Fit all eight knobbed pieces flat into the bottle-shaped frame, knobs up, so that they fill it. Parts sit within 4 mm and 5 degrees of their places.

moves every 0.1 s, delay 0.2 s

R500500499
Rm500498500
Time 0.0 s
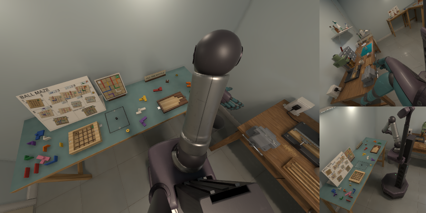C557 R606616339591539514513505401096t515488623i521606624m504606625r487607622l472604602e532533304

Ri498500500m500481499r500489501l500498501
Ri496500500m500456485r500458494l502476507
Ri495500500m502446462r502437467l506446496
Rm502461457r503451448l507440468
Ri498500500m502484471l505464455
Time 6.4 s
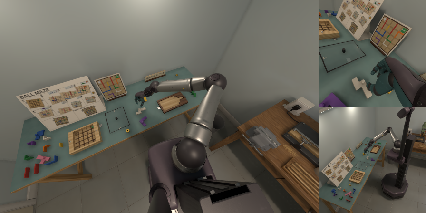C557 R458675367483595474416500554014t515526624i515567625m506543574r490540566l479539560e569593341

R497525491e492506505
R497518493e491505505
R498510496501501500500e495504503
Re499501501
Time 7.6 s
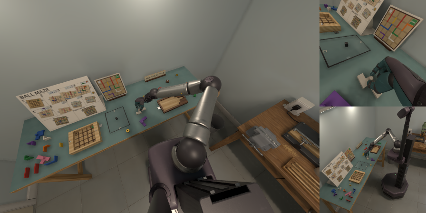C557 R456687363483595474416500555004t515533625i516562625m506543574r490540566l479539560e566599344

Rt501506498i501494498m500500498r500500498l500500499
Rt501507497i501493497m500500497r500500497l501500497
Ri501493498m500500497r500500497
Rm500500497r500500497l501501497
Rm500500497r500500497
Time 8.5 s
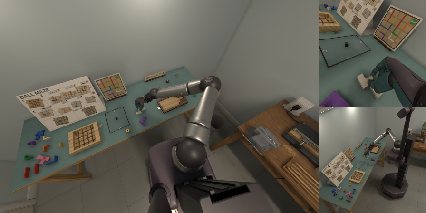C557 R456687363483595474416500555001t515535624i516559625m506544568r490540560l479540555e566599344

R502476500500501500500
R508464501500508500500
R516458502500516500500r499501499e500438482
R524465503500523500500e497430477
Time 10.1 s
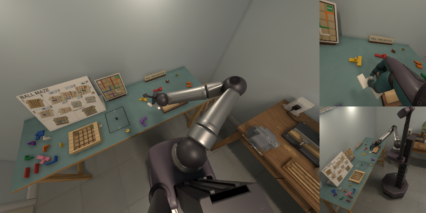C557 R486670368468595504510500599001t515535624i516559625m506544565r490541558l479541552e583588330

R527500502500535500500e489505510
R527500502500535500500e487506511
R527501503499535500500e487506511
R527500503499535499500e488507511
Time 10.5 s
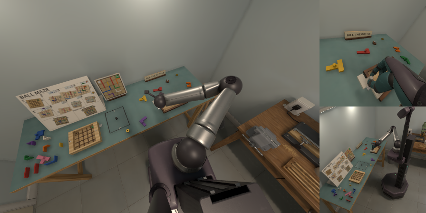C557 R495670370472595515545499589001t515535624i516559625m506544565r490541558l479541552e581589333

R527500503499535499500e487510511
R527500503500535499500
R527501503500535499500e489500508
R528501504500535500500e484484505
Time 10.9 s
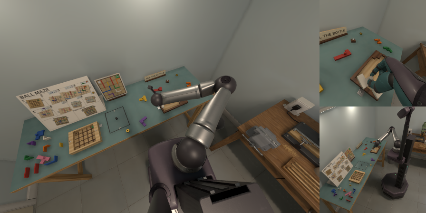C557 R505670372480595525578500563001t515535624i516559625m506544565r490541558l479541552e577592336

R529500504500535500500e480470502
R530499505500535500500e481468500
R531498505500535500500e485474499
R534499506499535500500e492487499
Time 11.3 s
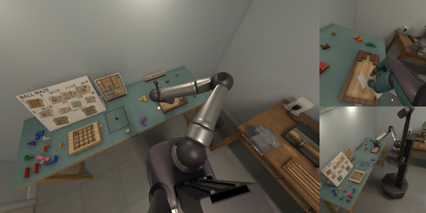C557 R516671374494595532598500520001t515535624i516559625m506544565r490541558l479541552e573588338

R537501507499535500500e495488498
R539506507499533500500e500495498
R538512507500530500500
R532519505500524500500
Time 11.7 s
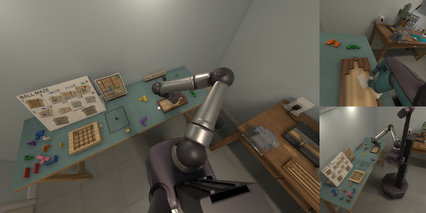C557 R529671376507595531597500478001t515535624i516559625m506544565r490541558l479541552e569582337

R520524503
R509522501500506499500
R502514500
hold
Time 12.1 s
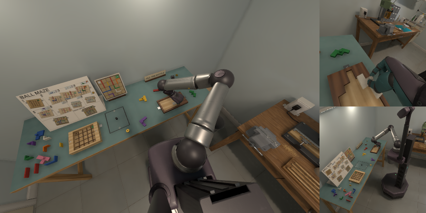C557 R539677378514595528589500454001t515535624i516559625m506544565r490541558l479541552e571584337

R500501499
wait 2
R499502499
R499505499
R500507499500500499500
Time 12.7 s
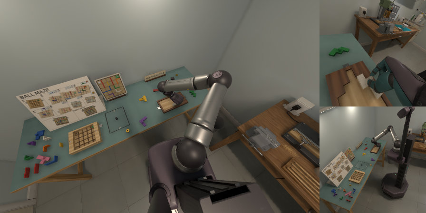C557 R539681378516595528588499453001t515535624i516559625m506544565r490541558l479541552e570587338

R500506499
R500506499
R500505499
R501505499
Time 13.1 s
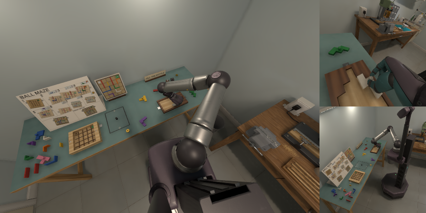C557 R539683378516595527588498453001t515535624i516559625m506544565r490541558l479541552e569588339

R503503498
R503502498
R503501498
R502502499
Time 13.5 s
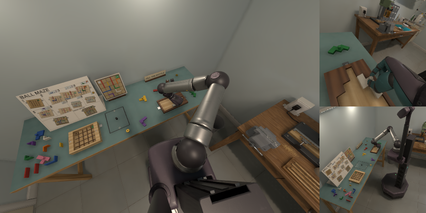C557 R539684378517595527588498453001t515535624i516559625m506544565r490541558l479541552e569589340

R501502499t500505499i501495499r500501500
Rt500502500i500498500
Rt500499500i500501500r500499500
Rt500497500i499503500r500499500
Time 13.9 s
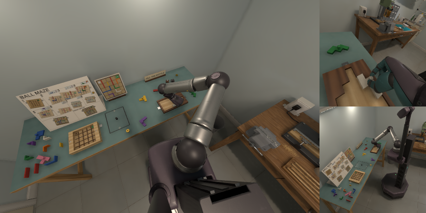C557 R540685378516595527588498453001t515535624i516559625m506544565r490542558l479541552e570589340

Rt500497500i499504500
hold
Rm500500502r500500502l500500501
Rt500499500i500501500r500499504l500500503
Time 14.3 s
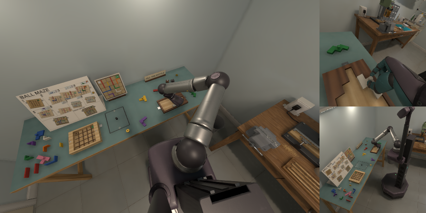C557 R540686378516595527588498453006t515532624i515561626m506544565r490541558l479541552e570589340

Rt500498500i500501500m500498504l500499503
Rm500498504r500498503
Rm500499504r500500502l500500502
Rr500500502l500500502
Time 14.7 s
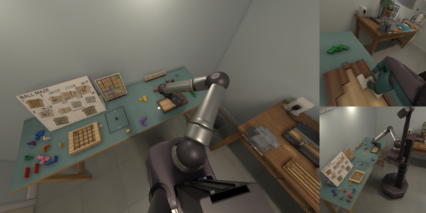C557 R540686378516595527588498453008t515530624i515564626m506543568r490540561l478540555e570589340

Rm500500502r500500502
Rm500501502r500500502l500500502
hold
Rr500501501l501500501
R500498499t500497500i500503500m500501501r500501501l501499501
R500488499m500501501
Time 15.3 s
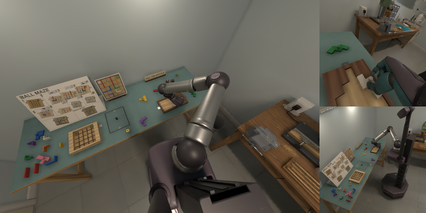C557 R540686378516595527588498453009t515529624i515564626m507543573r490540565l478540558e570589340

R499475501500497500500t500498500e503487494
R492466508500488500500
R484464516500478500500
R478472523500470500500
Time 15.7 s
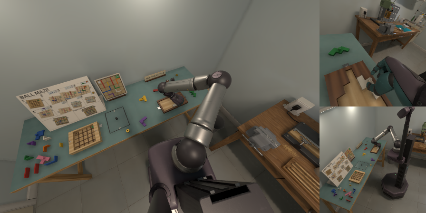C557 R540681378516595528589498455013t515527624i515567626m507544574r490540566l479539559e570587339

R475481527500466500500
R475490527500465501500
R476495526501465501500e501494497
R477497525501465501500e504497496
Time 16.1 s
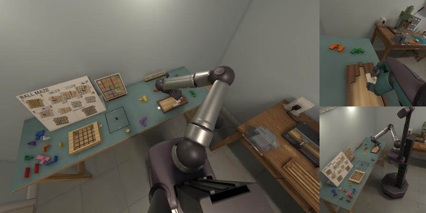C557 R532672386505595531599498488013t515527624i515567626m507544574r490540566l479539559e568579337

R478499524501465500500e506498496
R478499525501465500500e507498495
R479499525501466501500e510499494
R478499525501466501500
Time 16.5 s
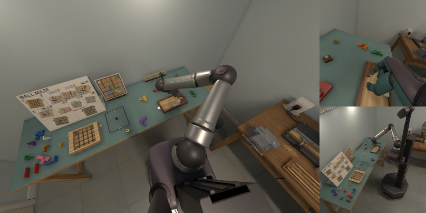C557 R523671396491595531595499530013t515527624i515567626m507544574r490540566l479539559e569577335

R478500525501465501500
R477501526501465501500
R476503528500466501500e508510500
R474507530500466501500
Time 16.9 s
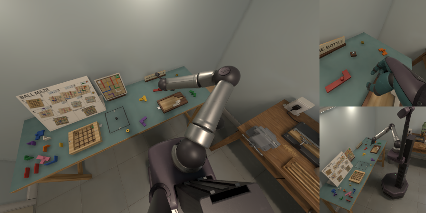C557 R516671403480595526578499562013t515527624i515567626m507544574r490540566l479539559e572577334

R474511530501468501500
R478515526501474501500
R482516520501481501500
R489511512500489501500
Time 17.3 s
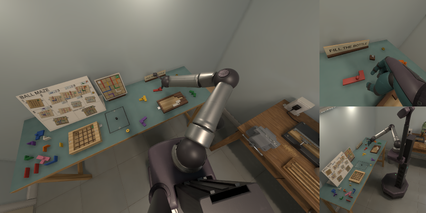C557 R507673413471595515547500588013t515527624i515567626m507544574r490540566l479539559e573581335

hold
R499501500
hold
hold
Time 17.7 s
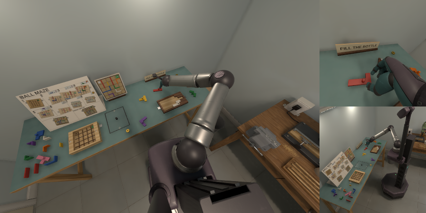C557 R502677418468594510530500595013t515527624i515567626m507544574r490540566l479539559e571585337

R496507501
R492515502e495516508
R489521502
R490521502
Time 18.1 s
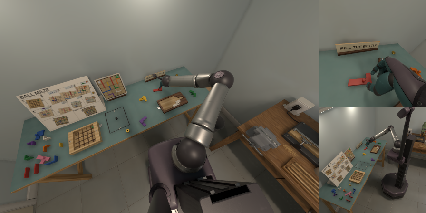C557 R502678419468594510531500595013t515527624i515567626m507544574r490540566l479539559e571586337

R493518502
R495514501
R498508500
R499503499
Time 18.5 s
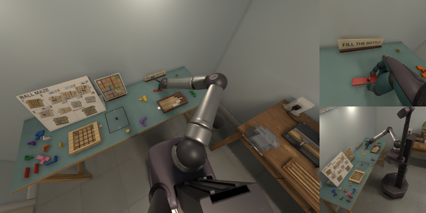C557 R498686420468594510531500595013t515527624i515567626m507544574r490540566l479539559e569592341

hold
Rt500506500i500494500
hold
Rt500505500i500493500
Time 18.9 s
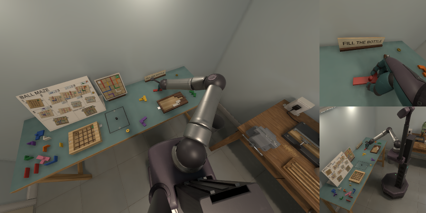C557 R497688420468594510531500595013t515527624i515567626m507544574r490540566l479539559e568594341

Rt500505500i501493500
Rt500504500i501493500
Rt500501500i500497499
Rt501504498i501494497r500500499
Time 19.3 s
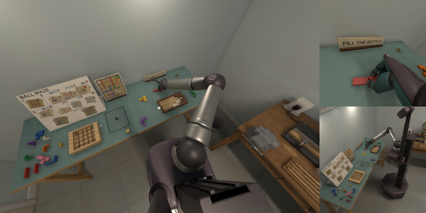C557 R497688420468594510531500595003t515533625i516559626m507544574r490540566l479539559e568594341

Rt501508497i501492497m500500497r500500497l500500497
Rl501500497
Rm500500497r500500497
Rm500500497r500500497l501501498
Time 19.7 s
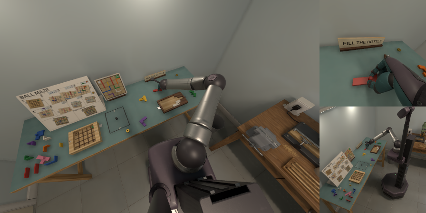C557 R497688420468594510531500595002t515534624i516557626m507544572r490540564l479539558e568594341

Rm500500497l500500498
Rm500500497r500500497l500500498
hold
R500498500m500500497r500501498l500501498
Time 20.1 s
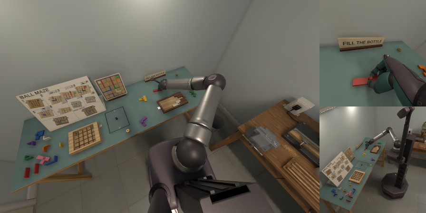C557 R497688420468594510531500595002t515534624i516557626m507544568r490540560l479539555e568594341

R500488500
R501476498500502500500
R502462489500507500500m500501499r499501499l500501499e503474491
R504456479500515500500e503470489
R506463465500523500500e500472490
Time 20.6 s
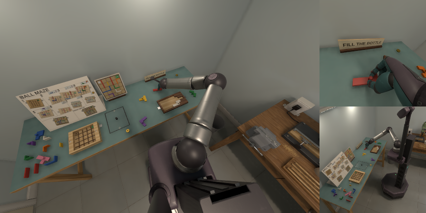C557 R497684420468594510531500595002t515534624i516557626m507544565r490541559l479540553e568591341

R508476456500530500500e494476494
R509489451500533500500e489484499
R509495452501534500500e485490503
R509498453501534499500e481496507
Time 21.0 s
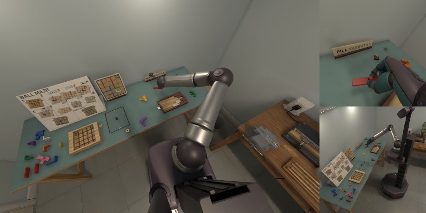C557 R499672410471594518553500585002t515534624i516557626m507545565r490542558l478541552e569581337

R508499455501535499500e479500509
R508500455500535499500e477504511
R508501454500535499500
R509502451500535499500
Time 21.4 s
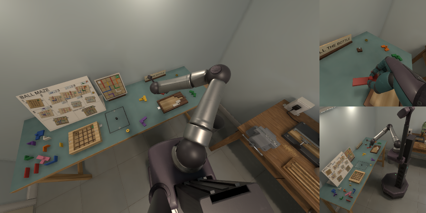C557 R503670395481594529582499557002t515534624i516557626m507545565r490542558l478541552e563579339

R509505449500534499500
R508513452500530500500
R507521459499524500500e485515510
R505527472499516500500e484511509
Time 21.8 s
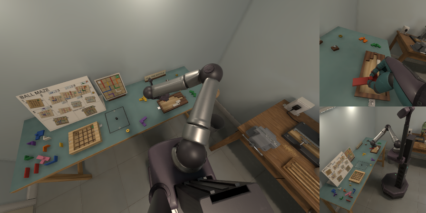C557 R506671379495594535598499519002t515534624i516557626m507545565r490542558l478541552e557580342

R503526486e485509507
R501518495
hold
hold
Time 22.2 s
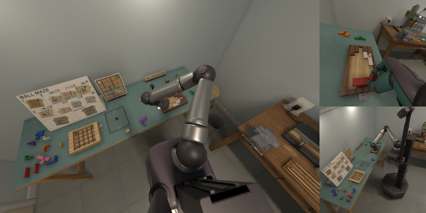C557 R509679368503594535600499496002t515534624i516557626m507545565r490542558l478541552e552584345

R501500499
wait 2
R501501500499500499500
R500502500499499498500
R500503500
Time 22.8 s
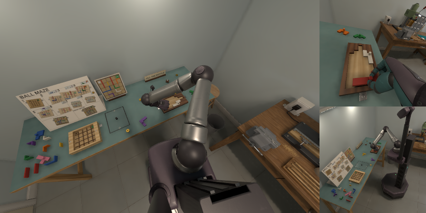C557 R509681368503594534600499496002t515534624i516557626m507545565r490542558l478541552e551585345

R500504500
R501505500500500499500
R500506499
R500505498
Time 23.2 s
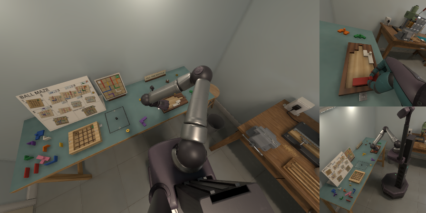C557 R509683368504594533600497497002t515534624i516557626m507545565r490542558l478541552e550586346

R499503496
R500502496
hold
R500502498
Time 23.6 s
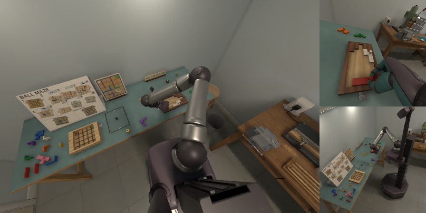C557 R508685368505594533600496497002t515534624i516557626m507545565r490542558l478541552e549587347

R500502499t501505499i501494498
Rt500502500i500498500
Rt500499500i500501500
Rt500497500i500503500
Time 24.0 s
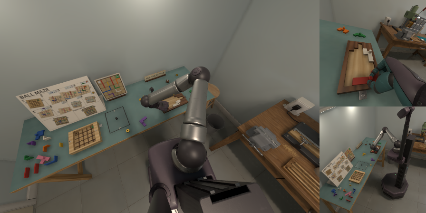C557 R508685367505594533600496497002t515534624i516557626m507545565r490542558l478541552e548588347

Rt500495500i500505500
Ri499504500
Rt500499500i499504500m500500502r500500502l500499501
Rm500501503l501498503
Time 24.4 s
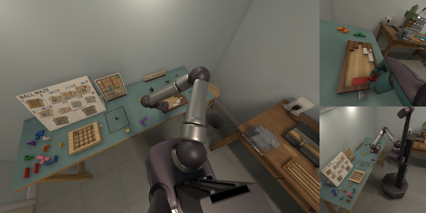C557 R508686367505594533600496497007t515531624i516561626m507545565r490542558l478541552e548588347

Rm500499506r501497504l501498503
Ri500500499m499499504r501498504l501499505
Rl500500504
Rm500500502r500500502
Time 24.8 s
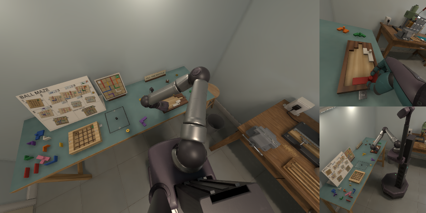C557 R508686367505594533600496497010t515529624i515565626m507545568r490541560l479539555e548588347

Rm500500502r500500502l500500502
Rm500500502
Rm500500502
Rr499501501
R501498499t500497500i500502500
R501488499
